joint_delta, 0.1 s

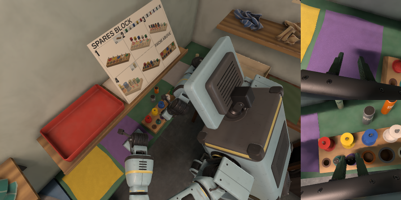R joints 130 4 -87 107 -113 99 102, 477 59 81, 49 -1 -87, -1 -100 1, 23. L joints 141 68 -100 122 73 -71 -127, 547 306 84, 50 -5 -86, -8 -100 1, 38. Torso joints 266. Base. Camera 235 456 969, 35 -41 -84, -82 -57 -6

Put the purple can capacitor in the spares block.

R499500499500499499500489
